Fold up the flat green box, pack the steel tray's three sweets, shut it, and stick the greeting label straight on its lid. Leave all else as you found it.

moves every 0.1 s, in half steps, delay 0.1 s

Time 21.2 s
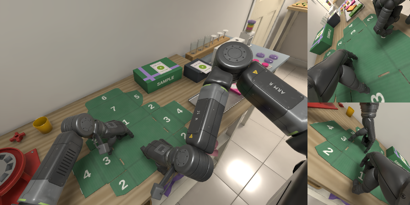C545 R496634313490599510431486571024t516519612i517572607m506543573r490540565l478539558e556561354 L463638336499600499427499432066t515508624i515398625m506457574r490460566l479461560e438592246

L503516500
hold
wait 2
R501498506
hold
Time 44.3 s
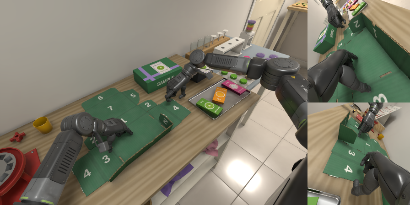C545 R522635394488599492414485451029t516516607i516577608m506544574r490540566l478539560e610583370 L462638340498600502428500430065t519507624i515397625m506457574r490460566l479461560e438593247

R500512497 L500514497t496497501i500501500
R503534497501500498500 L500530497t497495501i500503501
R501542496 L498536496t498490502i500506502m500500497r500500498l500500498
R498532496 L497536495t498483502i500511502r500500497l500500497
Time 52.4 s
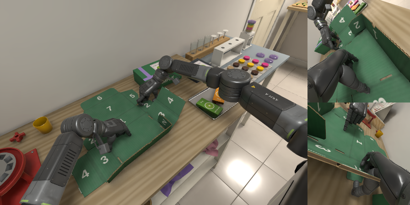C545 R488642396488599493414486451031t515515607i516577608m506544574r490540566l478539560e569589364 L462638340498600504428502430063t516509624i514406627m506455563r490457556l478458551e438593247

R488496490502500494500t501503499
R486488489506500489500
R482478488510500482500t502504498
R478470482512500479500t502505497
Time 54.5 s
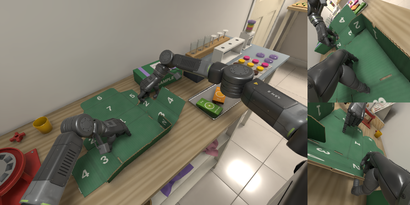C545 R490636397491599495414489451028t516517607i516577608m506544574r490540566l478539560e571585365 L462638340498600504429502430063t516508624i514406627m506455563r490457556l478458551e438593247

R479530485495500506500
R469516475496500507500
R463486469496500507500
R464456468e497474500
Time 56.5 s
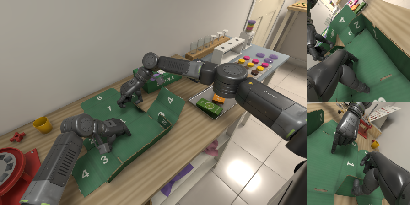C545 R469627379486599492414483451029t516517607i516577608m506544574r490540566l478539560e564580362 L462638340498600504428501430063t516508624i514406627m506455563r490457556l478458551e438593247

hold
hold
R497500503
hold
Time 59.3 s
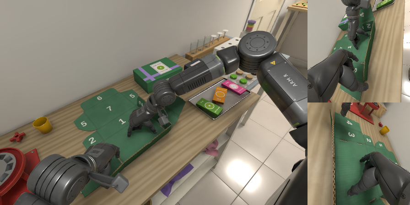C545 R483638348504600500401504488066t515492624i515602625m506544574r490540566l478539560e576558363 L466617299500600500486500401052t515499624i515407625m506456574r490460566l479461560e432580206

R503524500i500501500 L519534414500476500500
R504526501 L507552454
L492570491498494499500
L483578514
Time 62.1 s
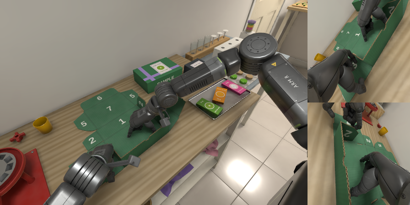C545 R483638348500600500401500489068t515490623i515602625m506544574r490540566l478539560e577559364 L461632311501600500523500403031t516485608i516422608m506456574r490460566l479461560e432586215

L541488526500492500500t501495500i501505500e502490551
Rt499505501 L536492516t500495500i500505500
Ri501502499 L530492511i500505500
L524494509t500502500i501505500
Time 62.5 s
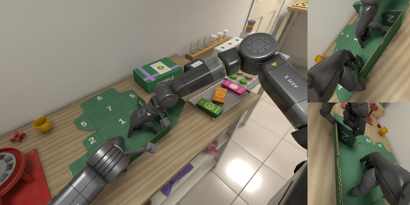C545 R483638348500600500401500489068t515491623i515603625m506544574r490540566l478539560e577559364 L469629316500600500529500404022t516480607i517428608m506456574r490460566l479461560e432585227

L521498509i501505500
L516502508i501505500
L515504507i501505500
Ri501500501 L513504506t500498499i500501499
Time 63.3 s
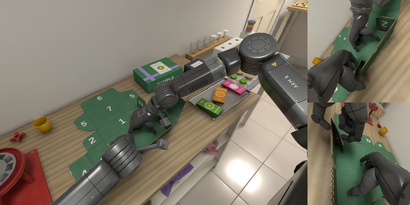C545 R483638348500600500401500489067t515491623i515603624m506544574r490540566l478539560e577559364 L477629318500600500529500404016t516477606i518437606m506456572r490460564l479461558e433585234

L503504505t500497500i500503500m500500497r500500497l501499498
Ri502498501 L501502506t501497500i501503500m500500497r500500497l500500498
Ri501496502 L499502504t501497500i501503500m500500497r500500497l500500498
Ri501494502 Lt501497499i501504499m500500497l500500498
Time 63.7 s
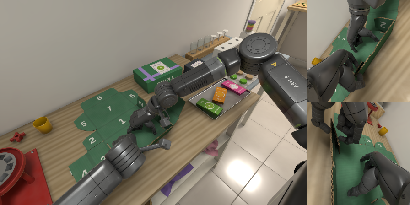C545 R483638348500600500401500489068t515491623i515603624m506544574r490540566l478539560e577559364 L479629319500600500529500404010t517473606i519440607m506456568r490460561l479460555e433586235

Ri502492502 L497502503t500497499i500504499m500500497r500499498l500499498
Lt500497499i500504499m500500497r500499498l500499498
Ri502492502 Lt500497500m500499498l500499498
Ri502491502 Lt500497499i501504499m500499498r500499498
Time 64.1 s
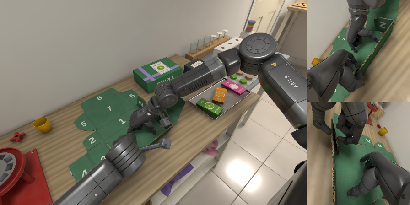C545 R483638348500600500401500489067t515491623i515602625m506544574r490540566l478539560e577559364 L479629319500600500529500404007t517471605i519442606m506456565r490459558l479459553e434586235

Ri502489503 Lt500497499i501505499l500499499
Ri502488503 Lt500496498i501506498r499499499
Ri502487503 Lt500495498i501507498r499498499
Ri502487503 L497500503t500498499i501504499r500499500
Ri502487503 L497494503t499501500i500500499r501501500
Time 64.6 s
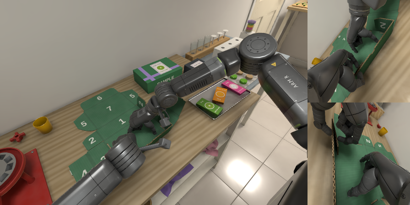C545 R482638348499600500401499489067t515490623i515601625m506544574r490540566l478539560e577559364 L478629319500600500529500404005t518469606i518442607m506455563r490458556l478458551e434586235

L497490503t500503500i500499499
L496484505t500503501i500498499
L495472506502502501500t500503501i500497500
L492450506502504501500t499503500i500497500
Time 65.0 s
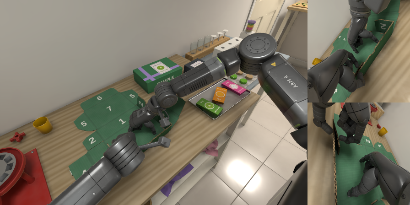C545 R482638348499600500401499489067t515490623i515600625m506544574r490540566l478539560e577559364 L478627319500600500529500404009t518472607i518440607m506455563r491459556l478458551e433585236

L496446507507510501500t498508499i498489500m500501504r500501502l500501501e498472490
L507462511516518503500t498512500i498485500m500501506r499501506l501503503
L518484512520524504500t499509500i498487500m500500507r499501505l501503504
L523494513522526502500t499504500m500500506l500501505
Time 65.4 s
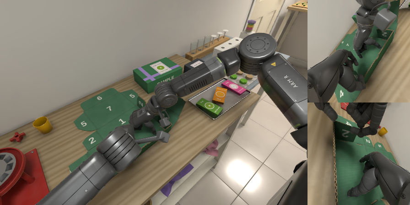C545 R482638348499600500401499489067t515490623i515600625m506544574r490540566l478539560e577559364 L478618321499600506522506403022t517480607i517430607m506456566r491460559l478460552e433581234

L520508514522524502500m500500505r500499504l500500504
Ri501487502 L515530510517520501500
L509552508512514502500m500500502r500499503
L503566505r500500502l500500502
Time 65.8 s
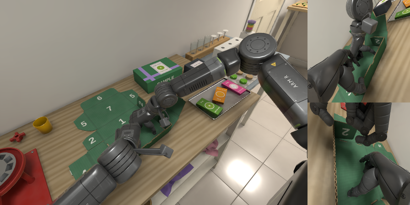C545 R482638348499600500401499489067t515490623i515600625m506544574r490540566l478539560e577559364 L482620324499598520505520402030t516484607i516423607m506456573r490460564l478461558e433585231

L495554509500498500500
L482524519493494499500
L476498527490492500500
L474490528490492500500e502478525
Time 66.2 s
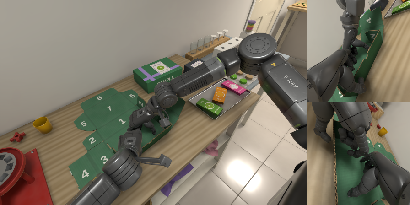C545 R482638348499600500401499488066t515490623i515600625m506544574r490540566l478539560e577559364 L482630326499598520504520402030t516484607i516423607m506456574r490460566l478461560e433592231

L481494520493492499500
Lt500499499
L495500503500498500500
L498500499
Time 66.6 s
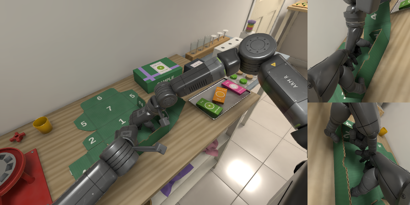C545 R482638348499600500401499489066t515491623i516600625m506544574r490540566l478539560e577560364 L479629329498599516509516402030t516485607i517424607m506456574r490460566l478461560e434589234

L503500497501502498500i499498500
L504502495i499498501
L505502494503502500500t499499500
L508502494503502500500
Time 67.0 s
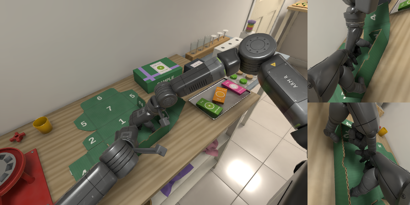C545 R482638348499600500401499489066t515491623i515600625m506544574r490540566l478539560e577559364 L479629328499599517508517402029t516483607i516422607m506456574r490460566l478461560e433589233

L509502492503504500500i500501500
L510504490503504500500
Rt500505501 L505480491504504501500t500501500
L498436493502504501500
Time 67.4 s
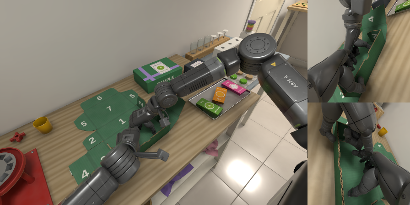C545 R482638348499600500401499489066t515491623i515600625m506544574r490540566l478539560e577559364 L481629327499598519506519402029t515483607i516422608m506456574r490460566l478461560e433590232

L468420492499512502500
L429448483494524501500
Ri502488503 L395482476493530499500
L383496476496534499500
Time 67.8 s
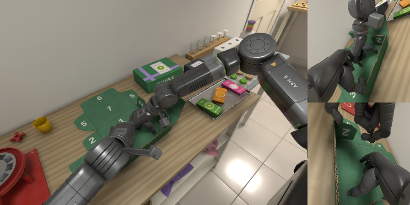C545 R482638348499600500401499488066t515491623i515600625m506544574r490540566l478539560e577559364 L475617324499598519497519402029t516483607i516423608m506456574r490460566l478461560e432584225

L384506474496536499500
L386518471494538501500e502506460
L396534466496538502500
Rt501505501 L406550464497540500500
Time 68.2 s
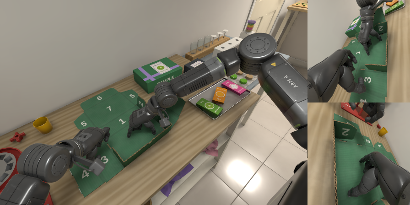C545 R482638348499600500401499489066t515491623i515600626m506544574r490540566l478539560e577559364 L451618318504599514473515405029t516483607i516423608m506456574r490460566l478461560e432584213

L413566457497542500500
L419572457499542502500
L439560468502534501500
Ri502489502 L470532486
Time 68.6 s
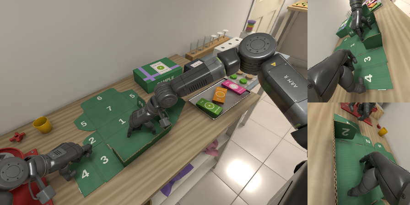C545 R482638348499600500401499488066t515491623i515600626m506544574r490540566l478539560e577559364 L433630309508599512448514416029t516483607i516423608m506456574r490460566l478461560e432590211

hold
hold
L502498501499500502500
hold
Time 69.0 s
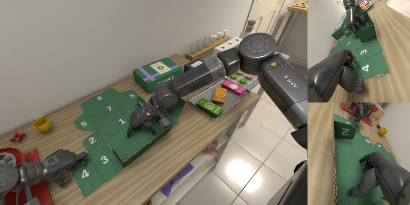C545 R482638348499600500401499488066t515491623i515600626m506544574r490540566l478539560e577559364 L429634307509599512442515420029t516483607i516423608m506456574r490460566l478461560e433592212

Ri501488502 L499500502
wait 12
Ri502488503
hold
hold
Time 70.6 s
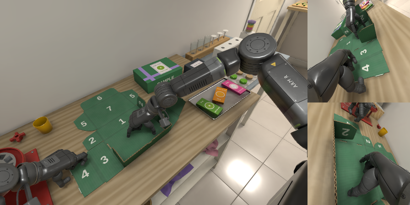C545 R482638348499600500401499488066t515491623i515600625m506544574r490540566l478539560e577559364 L429634307508599512441514420029t516483607i516423608m506456574r490460566l478461560e433592212

L500522503
Ri502489502 L500540503
L502542504
Ri502490502 L503526505e500504503
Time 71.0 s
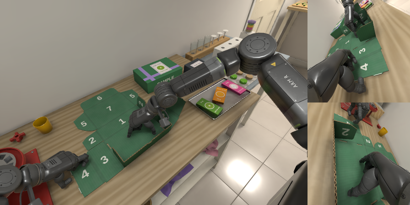C545 R482638348499600500401499488065t515491623i515599626m506544574r490540566l478539560e577559364 L429637307508599512442514420029t516483607i516423608m506456574r490460566l478461560e433594212

L508514509
L513504513
L516500516
L519500515t501499500
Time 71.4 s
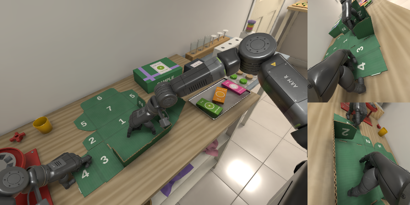C545 R482638348499600500401499488066t515491623i515599626m506544574r490540566l478539560e577559364 L430642308508599512442514420029t515484607i516423608m506456574r490460566l478461560e433594213

Ri502489502 L517502514
L514502511498502499500
L513496513493502502500t503496498
L516490516489500507500t503495498
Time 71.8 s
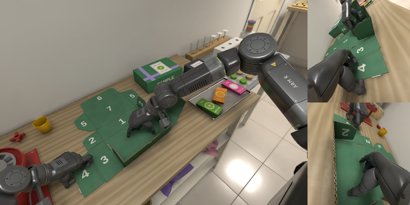C545 R482638348499600501401499489065t515491623i515598626m506544574r490540566l478539560e577559364 L431641309507599511442513420033t514487608i516423608m506456574r490460566l478461560e433594213

Ri502489502 L519478518485500511500t503494497
L522470518480500515500t502493497
L527466524475500518500t502492496
L533468530472500518500
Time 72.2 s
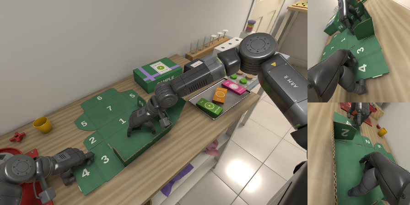C545 R482638348499600501401499489064t514491623i515597626m506544574r490540566l478539560e577559364 L432638310500600501441501419033t516487609i516423608m506456574r490460566l478461560e432591218

Ri504494502 L533472532471500520500t501493495
Ri505496501 L528476529475500518500e504462561
Ri506498501 L508472509493500505500t499494496
Rt501502500i507499500 L483472486513498490500
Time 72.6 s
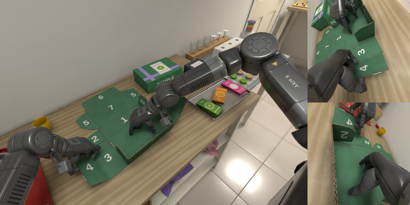C545 R482638349498600501401498490058t515494624i512590627m506544574r490540566l478539560e578559364 L436631313486597482442477422029t518483607i516423608m506456574r490460566l478461560e432583229

Ri507500500 L458494466525498482500t498500499
Ri507500501 L452522458531500479500t499505502
L466542469530500476500
Ri507499501 L481544485528500479500
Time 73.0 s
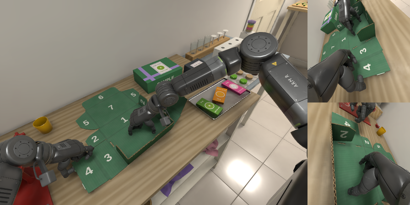C545 R482638350498600501401498490058t516495624i514592626m506544574r490540566l478539560e578559364 L432630309496600495441494420025t516479605i516423608m506456574r490460566l478461560e432586219

Ri508500501 L494530498517500488500t500502501
Ri508501500 L497512500507500495500
hold
Ri508502500
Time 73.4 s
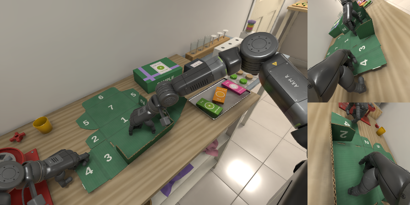C545 R482638350498600501400498490057t516495624i515591627m506544574r490540566l478539560e578559364 L430636308506599509441510420029t516483607i516423608m506456574r490460566l478461560e432592213

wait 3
L498502499
Rt499501500
Ri506500501
L498502499
hold
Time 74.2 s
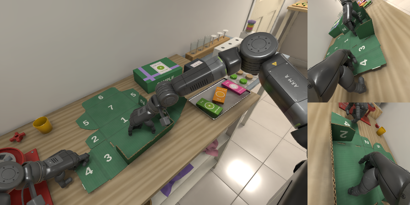C545 R482638350498600501400498490058t516495624i516593627m506544574r490540566l478539560e577559364 L430637307506599508441510420029t516484607i516423608m506456574r490460566l478461560e432592213

hold
Rt499501500
Ri506502500
hold
Rt499500500i505503500
hold
Ri505503499
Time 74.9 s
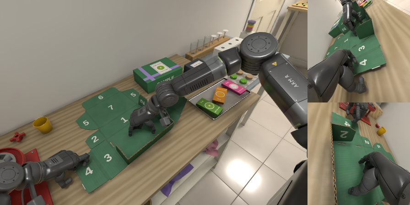C545 R482638349498600501401498490059t515495624i517594627m506544574r490540566l478539560e577559364 L430637307506599508441510420029t516484607i516423608m506456574r490460566l478461560e432592213

Rt501501500i504503499
hold
Ri502501500
Rt503501501i502499501
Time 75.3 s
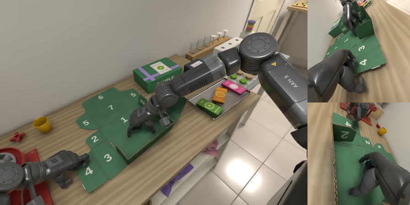C545 R482638349499600501401499489061t514495623i518598626m506544574r490540566l478539560e577559364 L430637307506599508441510420029t516484607i516423608m506456574r490460566l478461560e432592213

Ri502497501
Rt504501501i501496501
Rt505501500i501496501
Rt505501500i500495501
Ri500495501
Ri499494501
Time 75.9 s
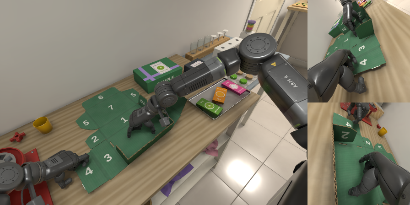C545 R482638349499600500401499488062t514494623i518598626m506544574r490540566l478539560e577559364 L430637307506599509441510420029t516484607i516423608m506456574r490460566l478461560e432592213

hold
Ri499493501
hold
Ri499492501
hold
Ri499491502
Ri500490502
Ri500490502
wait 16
L511512506503498497500
L520524511507496495500
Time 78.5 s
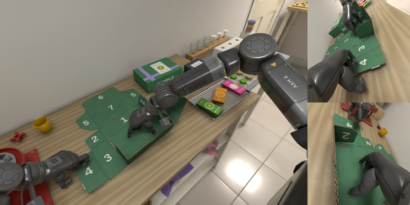C545 R482638348499600500401499487061t514494623i515597626m506544574r490540566l478539560e577560364 L430637307506599509441511420029t516484607i516423608m506456574r490460566l478461560e432592213

L518528510
L509522508
Ri500491501 L508512509
L511506515e499496507
